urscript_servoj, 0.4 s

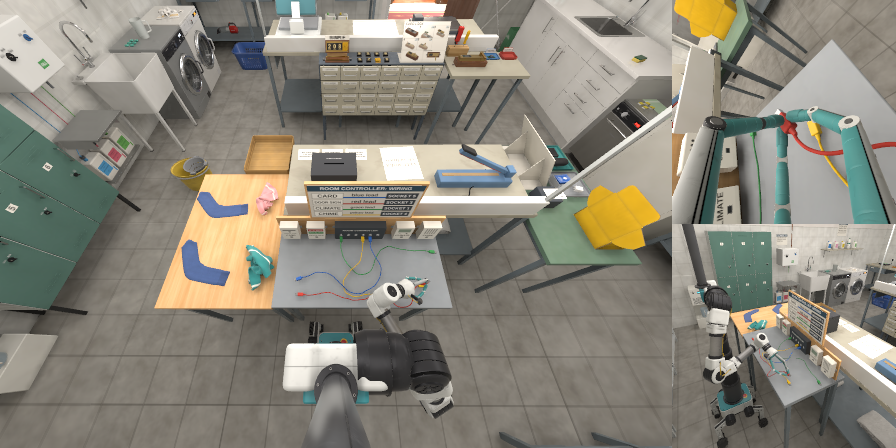R joints -23 22 -21 124 -46 -98 -89, 326 -431 943, 31 -78 -55, -20 51 -84, 7, tips 0 -6 196, 11 3 198, -11 4 199. Torso joints 511. Base. Head 0 60. Camera 38 -8 2019, 50 0 -87, 0 -100 0
servoj([-0.4040, 0.3887, -0.3644, 2.1567, -0.8115, -1.7098, -1.5501])
rq_move(245)
set_thumb([0.000, -0.006, 0.196])
set_index([0.011, 0.003, 0.198])
set_middle([-0.011, 0.004, 0.199])
set_torso([0.511])
set_base([0.000, 0.000, 0.0000])
set_head([-0.0017, 1.0515])

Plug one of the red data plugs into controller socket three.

servoj([-0.3739, 0.4337, -0.5412, 2.1895, -0.8466, -1.5852, -1.6463])
rq_move(220)
set_thumb([0.000, 0.009, 0.190])
set_index([-0.022, -0.008, 0.182])
set_middle([0.022, -0.008, 0.183])
